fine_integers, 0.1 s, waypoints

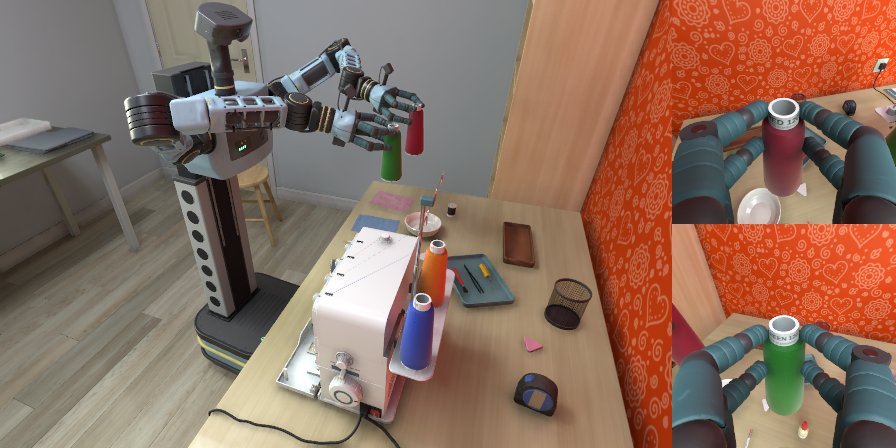R 614 -85 413, 88 39 -27, 40 -91 0, 26, tips 19 -21 130, 19 21 131, -19 23 131, -19 -22 131. L 617 108 414, 95 -19 -26, -20 -98 0, 23, tips 18 19 130, 19 -20 131, -19 -25 131, -19 24 131. Base. Camera 914 -922 743, -39 74 -55, 89 45 -3
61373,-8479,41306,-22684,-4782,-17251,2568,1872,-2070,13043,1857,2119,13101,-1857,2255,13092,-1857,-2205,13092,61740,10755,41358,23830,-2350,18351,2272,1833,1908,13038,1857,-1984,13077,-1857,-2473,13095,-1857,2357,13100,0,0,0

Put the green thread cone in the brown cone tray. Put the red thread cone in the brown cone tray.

61280,-8904,41333,-22523,-4853,-17271,1134,1858,-581,12521,1857,-297,12146,-1857,-157,12127,-1857,199,12125,61650,10341,41450,23854,-2375,18364,879,1881,425,12470,1957,384,12003,-1757,128,12095,-1757,-239,12100,422,1612,-2
